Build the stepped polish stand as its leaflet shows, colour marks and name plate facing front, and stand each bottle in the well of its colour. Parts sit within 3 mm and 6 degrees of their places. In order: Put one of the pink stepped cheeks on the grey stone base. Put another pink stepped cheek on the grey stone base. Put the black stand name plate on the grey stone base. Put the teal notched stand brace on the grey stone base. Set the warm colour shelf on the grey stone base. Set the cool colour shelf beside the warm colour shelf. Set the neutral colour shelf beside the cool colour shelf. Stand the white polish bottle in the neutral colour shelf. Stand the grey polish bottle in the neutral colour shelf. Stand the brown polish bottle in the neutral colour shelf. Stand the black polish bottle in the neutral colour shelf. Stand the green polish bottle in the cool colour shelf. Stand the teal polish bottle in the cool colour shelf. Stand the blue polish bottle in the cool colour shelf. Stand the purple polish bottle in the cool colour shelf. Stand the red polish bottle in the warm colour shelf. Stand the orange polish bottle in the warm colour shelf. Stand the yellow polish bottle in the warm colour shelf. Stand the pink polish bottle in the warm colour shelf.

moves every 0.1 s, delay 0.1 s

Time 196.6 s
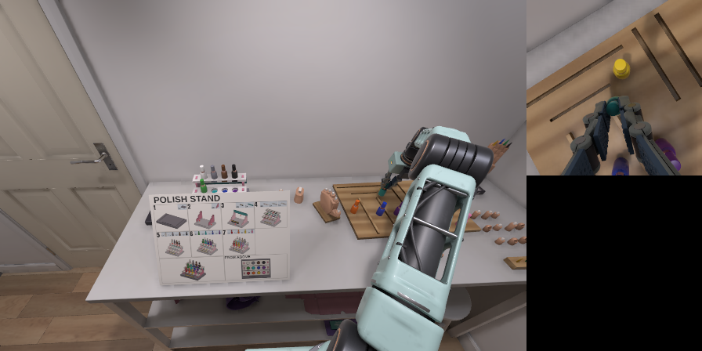C540 R632651413507595530597500477014e580556324 E498540

R457470498499498500500
R455471498499498501500
R454471498499498501500
R454473498499498500500
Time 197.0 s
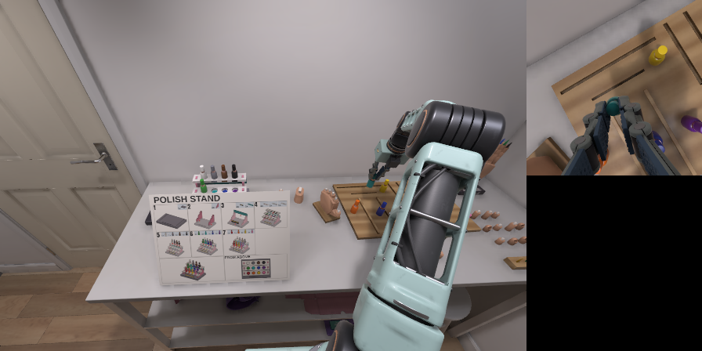C540 R614638413507595531598500480014e569540320 E498540

R453473498500498500500
R452475498500497500500
R453478498
R451482498499498501500
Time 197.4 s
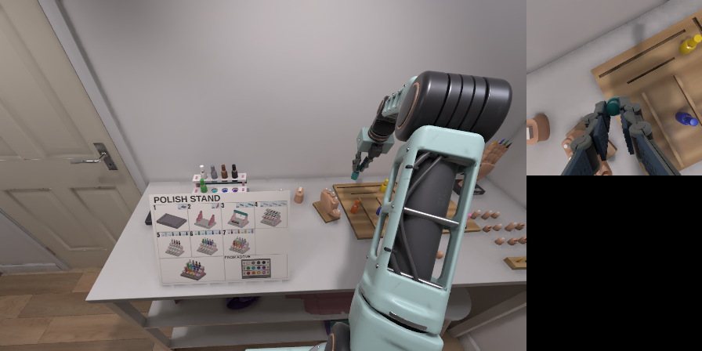C540 R593626412506595531599499483014e557528315 E498540

R449485498499498501500
R448488498499497500500
R448491498500497500500
R448494498500498500500
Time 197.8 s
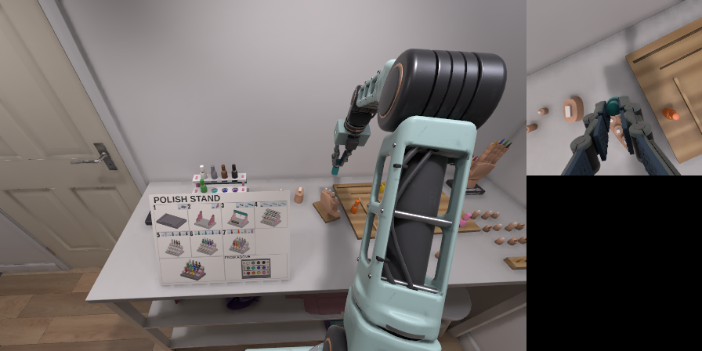C540 R571619412505595531599499486014e546522311 E498540

R447496498500498501500
R447498498500497501500
R447500497
R447500498499498500500
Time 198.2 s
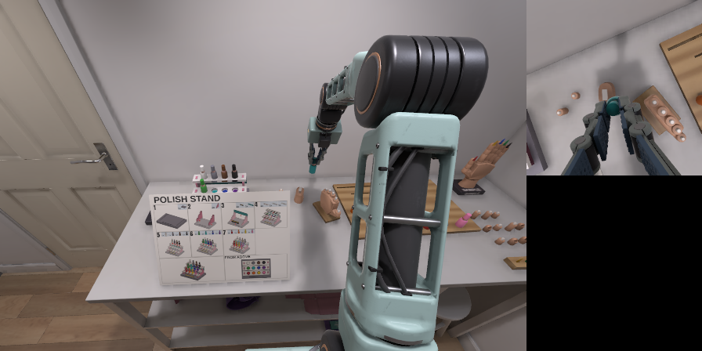C540 R548618411503595531599500490014e537519308 E498540

R447501498499497500500
R446503498500497500500
R447504497500498500500
R447505497500498501500
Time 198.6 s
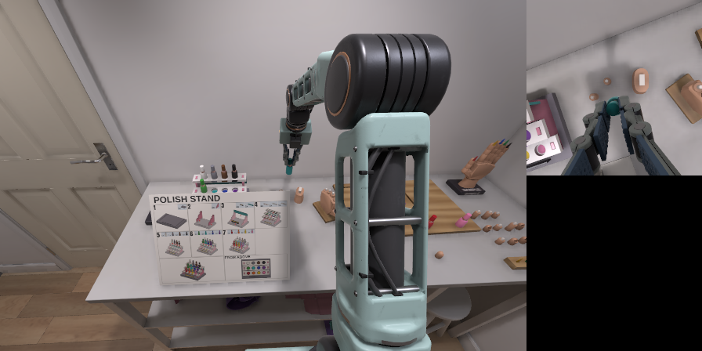C540 R524618411503595531600500493014e528519308 E498540

R447506498500497501500
R448507498500497500500
R448508498500498500500
R448509498501498501500
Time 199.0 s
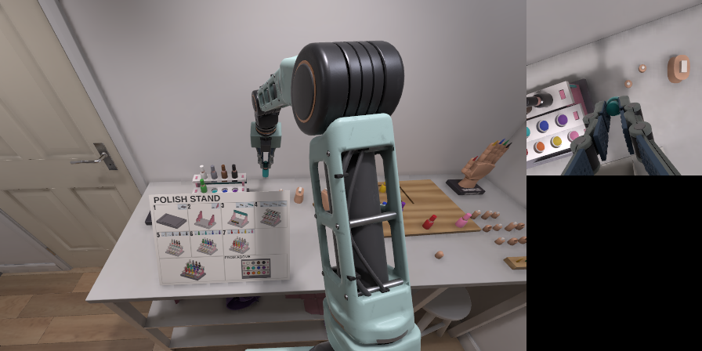C540 R501621410501595530600500497014e519521310 E498540

R448510498501497501500
R448512498
R448513498500498500500
R449514498500498500500
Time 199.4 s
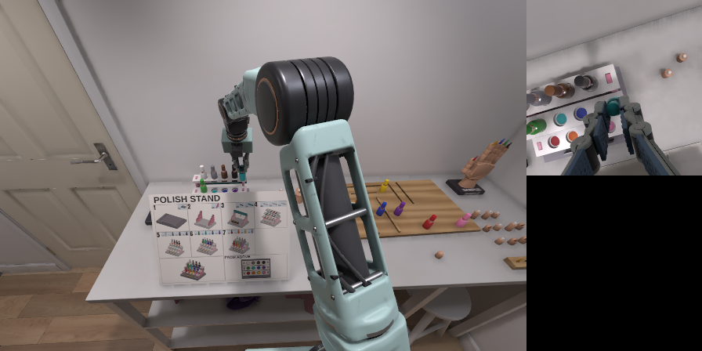C540 R478625410500595531600500500014e509525313 E498540

R450514498500498500500
R455513498500498501500
R462513498
R477512499
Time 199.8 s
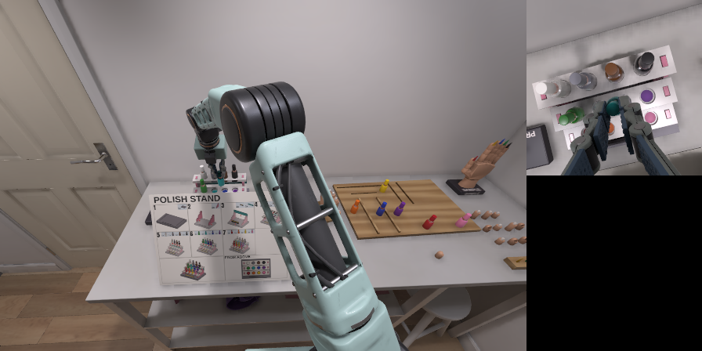C540 R457631409500595530600500503014e498534316 E498540

R490511500
R497507500
hold
hold
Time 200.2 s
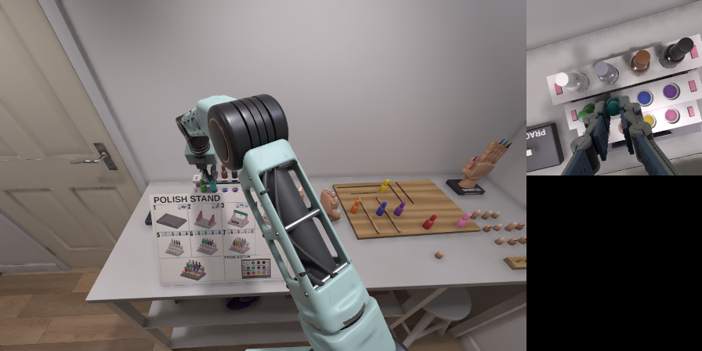C540 R450636409499595531600500503014e494538318 E498540

R501499500
hold
hold
R500500500500500499500
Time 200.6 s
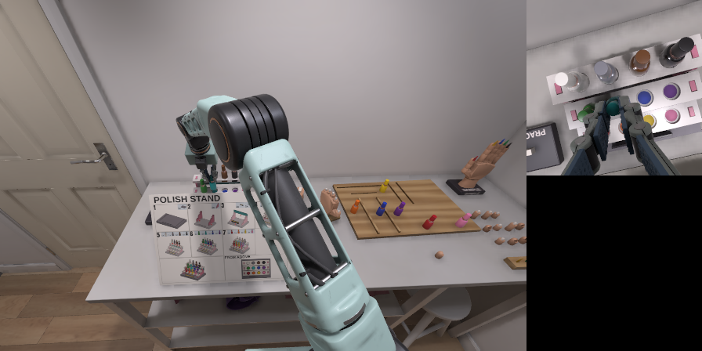C540 R450636409499595531600500503014e494537318 E498540

hold
hold
R501499500
hold
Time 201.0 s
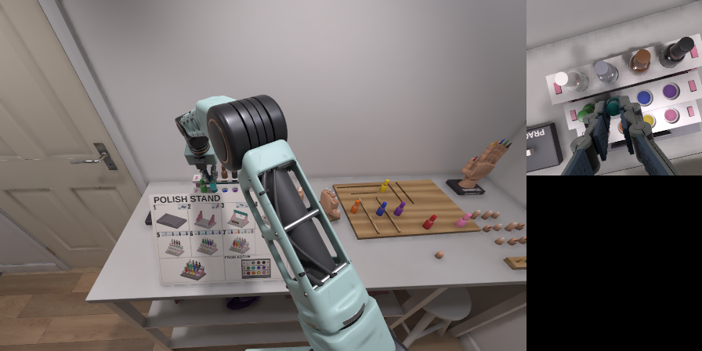C540 R450636409499595531600500503014e493538318 E498540

hold
R500501500
R501503500
R502503499
R502503499
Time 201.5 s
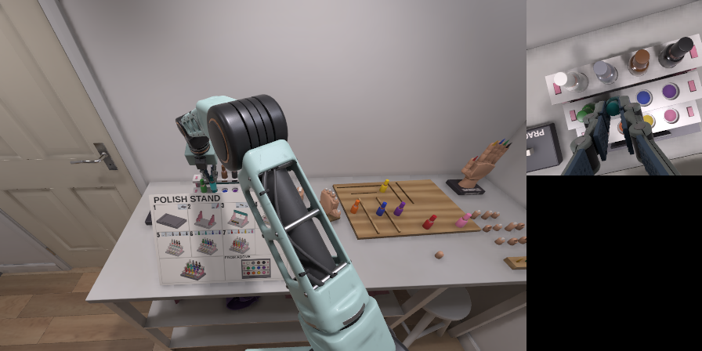C540 R450636409499595531600500503014e493538318 E498540

R500503500
R500503500
R500503500
R500504500
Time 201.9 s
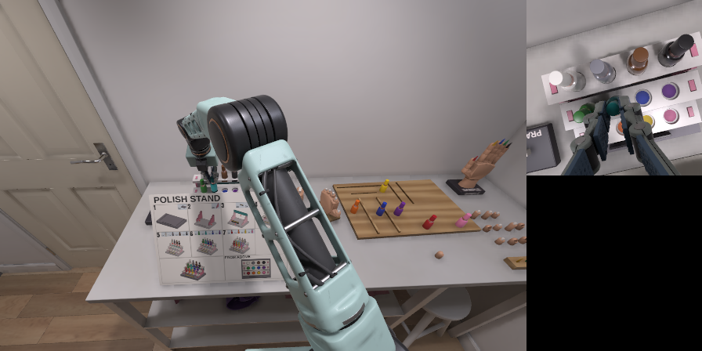C540 R451638409499595531600500503014e493538318 E498540

R500504500
R500504500
R500503500
R500503500
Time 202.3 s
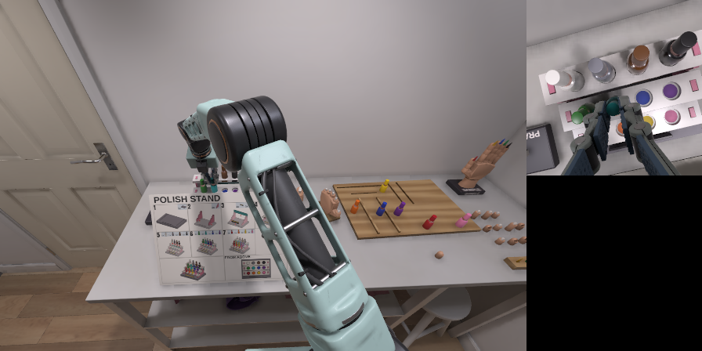C540 R451639409499595531600500503014e493538318 E498540

R500502500
hold
hold
R500500500500500500510
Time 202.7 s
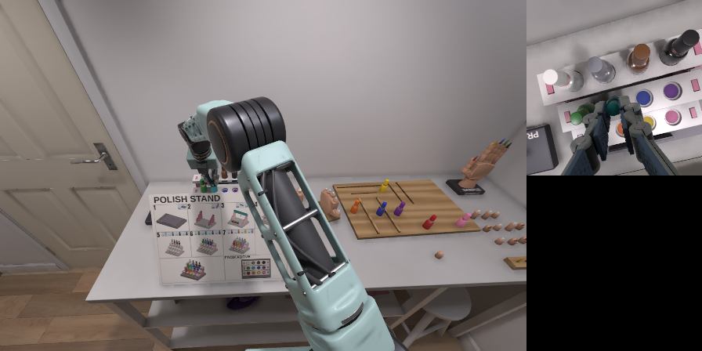C540 R451640409499595531600500503014e493539318 E498540

hold
hold
hold
hold
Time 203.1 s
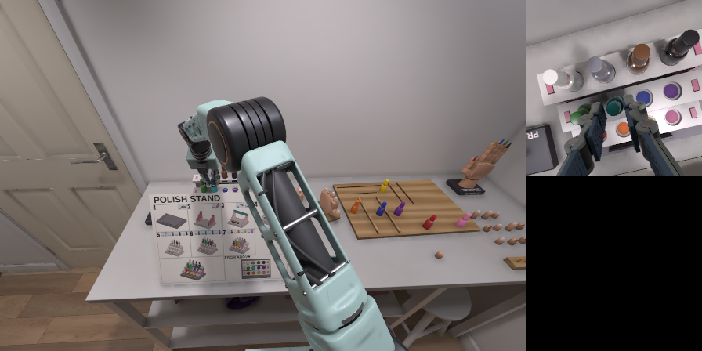C540 R451640409499595531600500503024e493539318 E498540

hold
R500490500
R501480500
R509477499
R521482498499500500506
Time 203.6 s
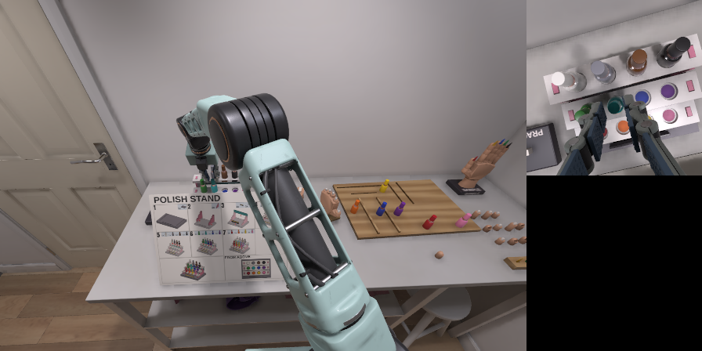C540 R451635409499595531600500503024e494537317 E498540

R536488497
R548493496498500500500
R555496496497500500500
R555498496496500500500
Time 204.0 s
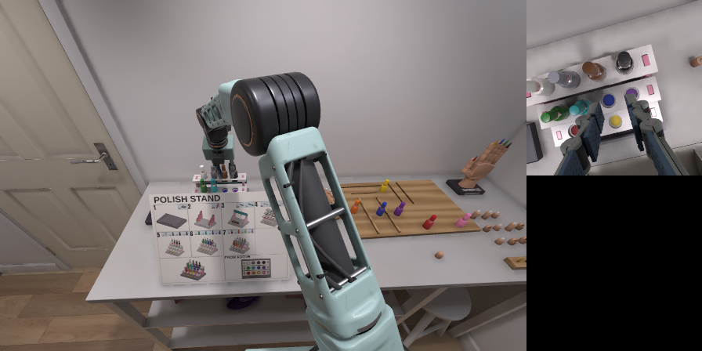C540 R469630407499596529600500503031e502529314 E498540

R554498495496500499500
R555498495497500499500
R556498496497500500500
R556498496497500500500
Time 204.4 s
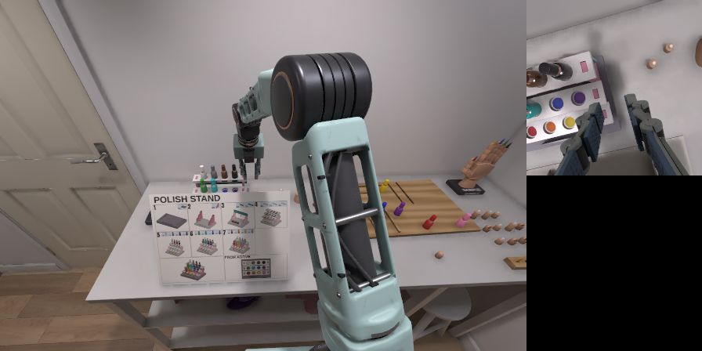C540 R493629405499597525600500503030e515523312 E498540

R555498495496500499500
R554498495496500499500
R555499496497500500500
R556499496497500500500
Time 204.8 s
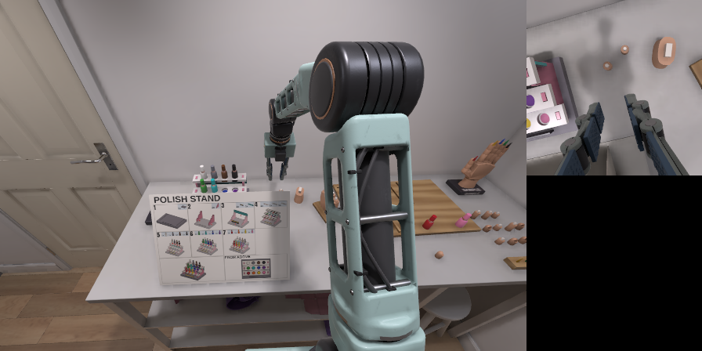C540 R517628402499598520600500503030e526520311 E498540

R556499496497500499500
R555499496497501499500
R556500496497501499500
R556500496497500500500
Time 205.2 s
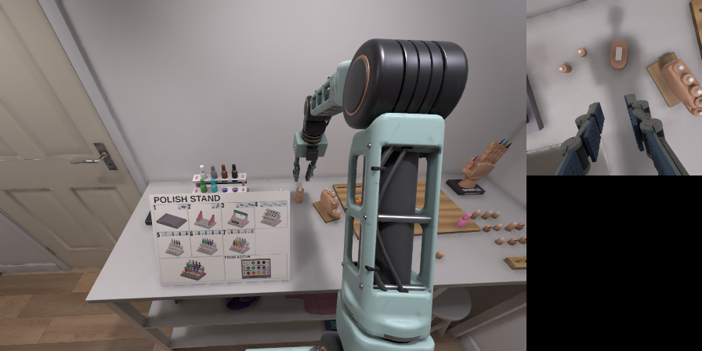C540 R541628400500599515600500503030e536520310 E498540

R556502495496500500500
R556503496497500500500
R555505496497500499500
R556506495497500499500
